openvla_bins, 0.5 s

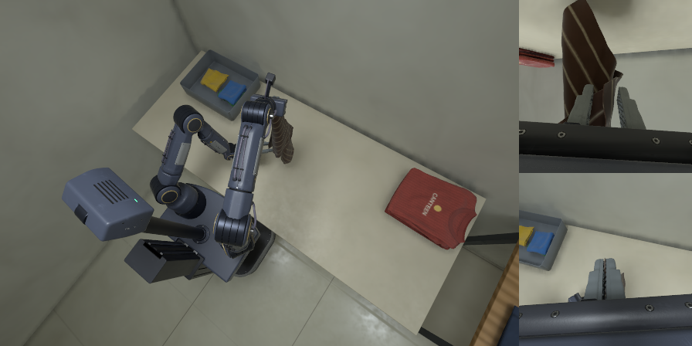R 56 -258 852, 29 -44 85, 95 24 -20, 2. L 56 -139 1287, 93 -14 35, -26 -91 33, 30. Base. Camera 1341, -13 -30 -94

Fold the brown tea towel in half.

128 128 128 128 128 128 3 131 128 130 128 128 128 69 128 128 128
